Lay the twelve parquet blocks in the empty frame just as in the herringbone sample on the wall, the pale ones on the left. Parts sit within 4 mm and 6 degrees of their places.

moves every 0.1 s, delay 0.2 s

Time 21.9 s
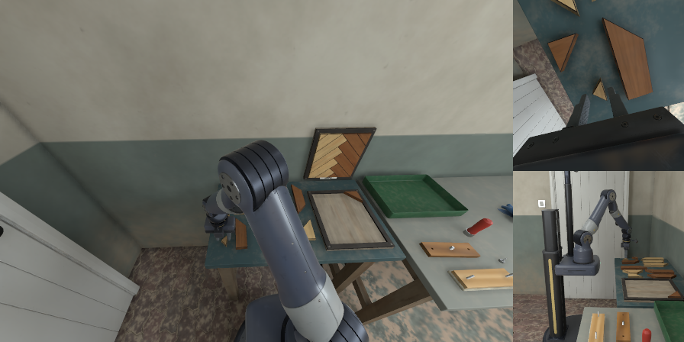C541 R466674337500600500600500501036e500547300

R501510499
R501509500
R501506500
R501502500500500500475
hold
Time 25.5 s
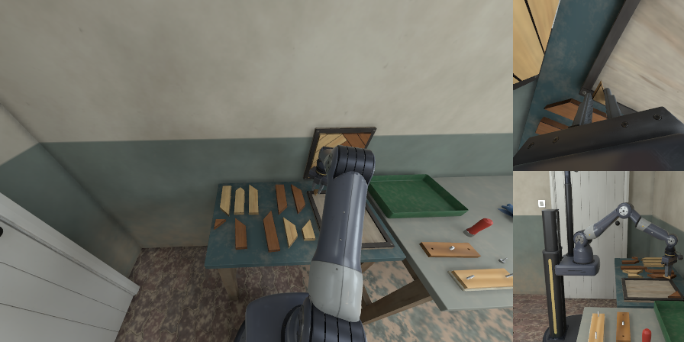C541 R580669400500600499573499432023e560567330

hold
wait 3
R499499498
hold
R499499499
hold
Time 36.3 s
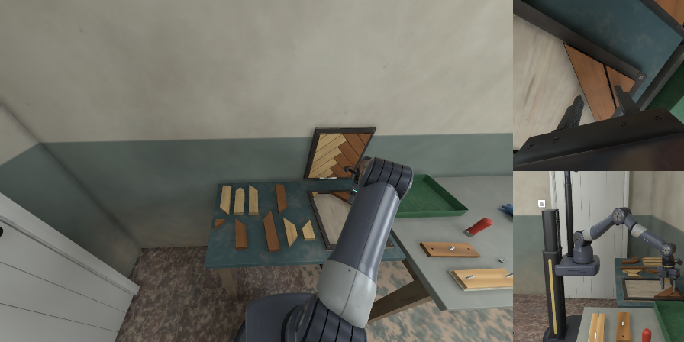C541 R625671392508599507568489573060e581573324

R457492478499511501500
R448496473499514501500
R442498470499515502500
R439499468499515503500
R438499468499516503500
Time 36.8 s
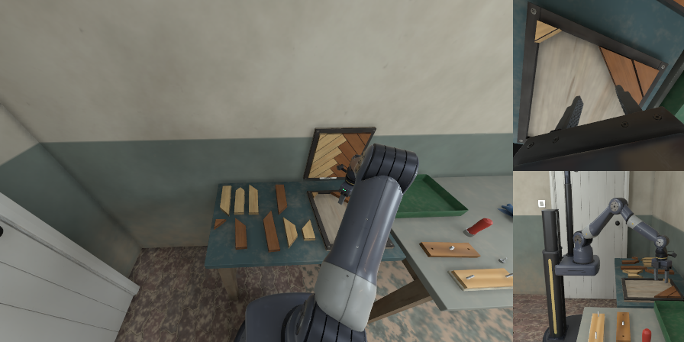C541 R607665382508600505579491561063e571558318

R439500468498516502500
R440500469498515502500
R439500469499516503500
R440500469500516503500
R442503470500515503500
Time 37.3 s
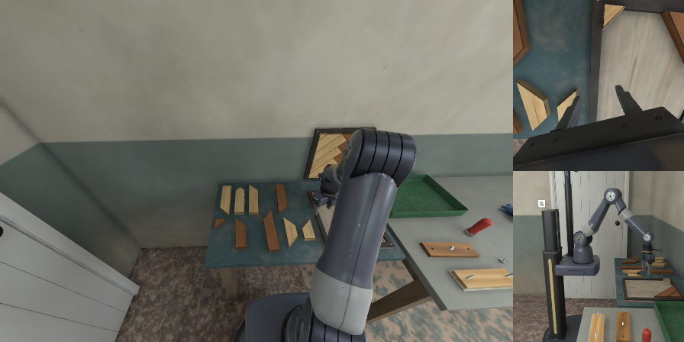C541 R574665365505600501594495535063e554545310

R448508473499513503500
R458512479499511502500
R470515485500508502500
R484514492500504502500
R495510497
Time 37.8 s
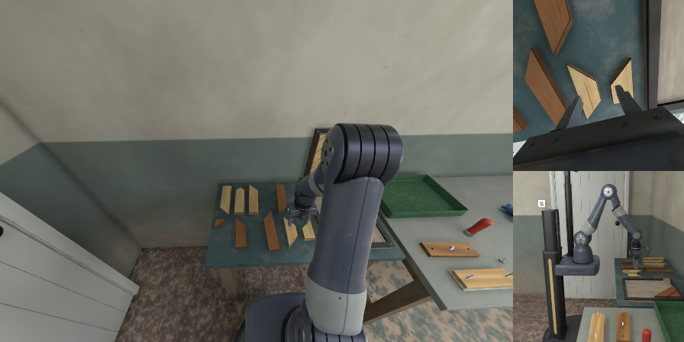C541 R545669350502600500600498509063e541539304

R499506499
R500503500500500500500
R500501500
hold
hold
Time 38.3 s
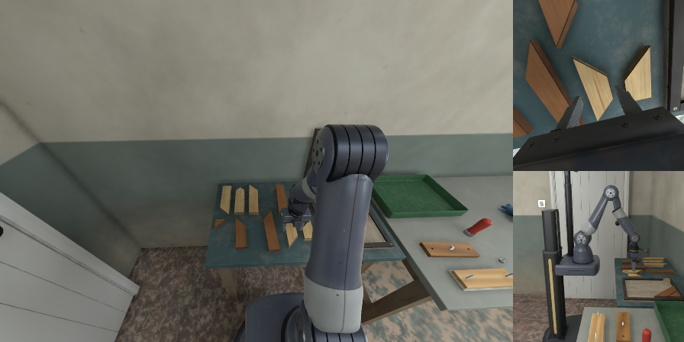C541 R540674348500600499600500505063e540541307

hold
hold
R501500500
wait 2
R501504500
R501509500
R501509500
R501507500
R501504500
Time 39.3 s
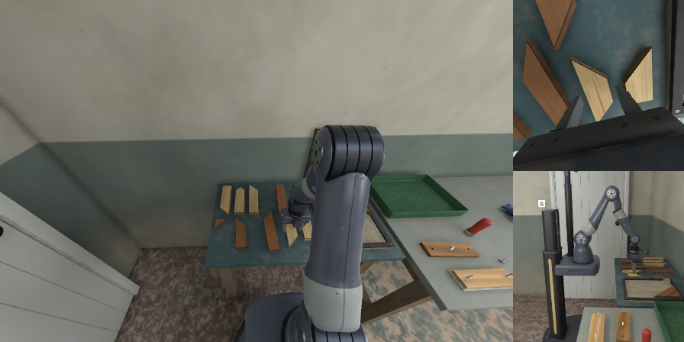C541 R541676349500600500600500505063e540542309

R500502500500500500474
hold
hold
hold
hold
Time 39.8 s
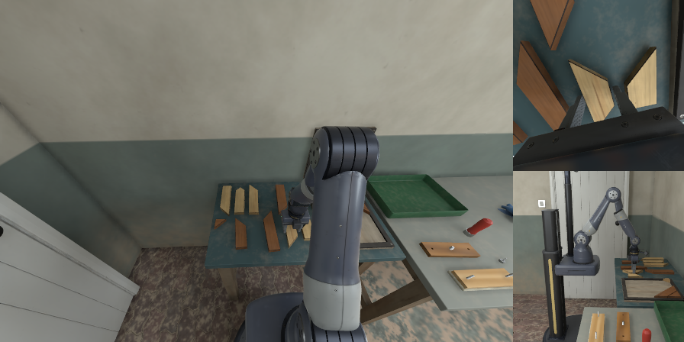C541 R541678349500600499600500505050e540544311

hold
R500497499
R500485499
R501472500500499500500
R504469502500495500500
R508474507500489500500
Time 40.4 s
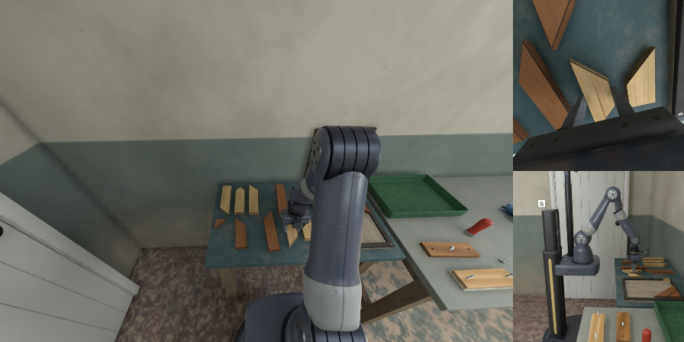C541 R541676349500600499600500505049e540542309

R516483514500479500500
R523491521500468500500
R529496527500459500500
R532499531500454500500
R534500532500450500500
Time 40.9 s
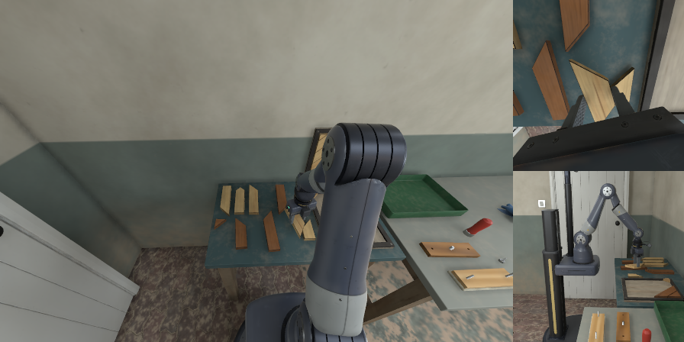C541 R547664355500600500593500537049e543539303

R534500532500449500500
R534499532501450500500
R534499533501450500500
R534499533501450500500
R534500532500450500500
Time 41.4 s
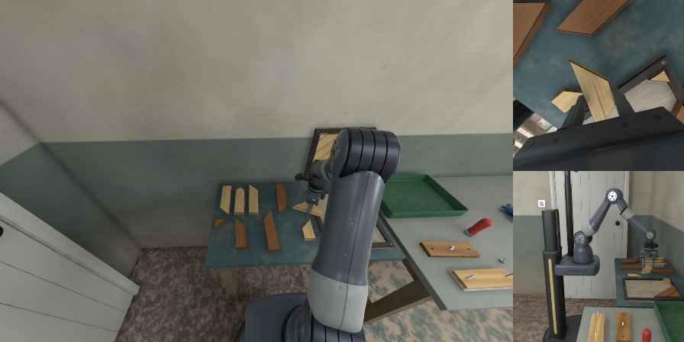C541 R565664373500600499527501596049e552547313

R532503529500454500500
R529505527501458500500
R521507520501468500500
R514508513501478500500
R507507507501488500500
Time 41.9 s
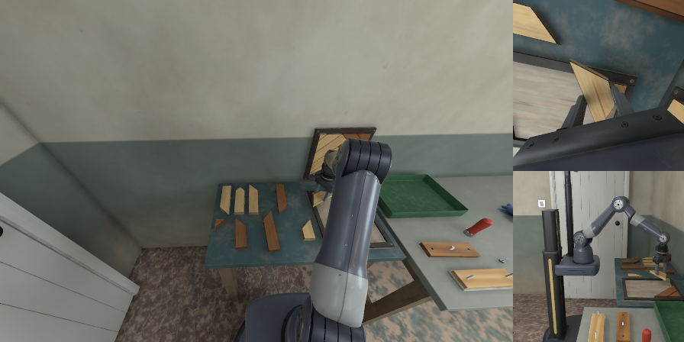C541 R583665389500600499443501582049e561559323

R502504502
R500502499
R500501499
hold
hold
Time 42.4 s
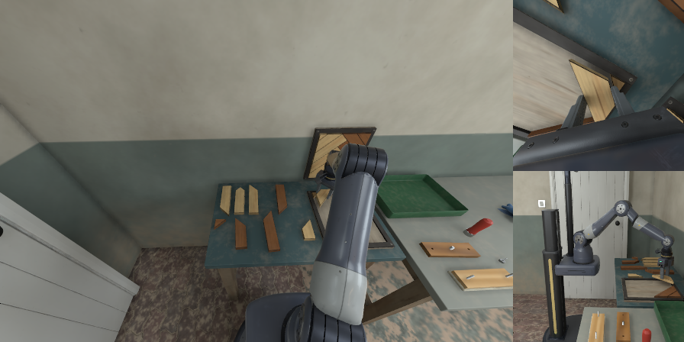C541 R587669393500600500427500568049e563564326

hold
hold
hold
R499499498
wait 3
R500500498
R499502497
R499503496
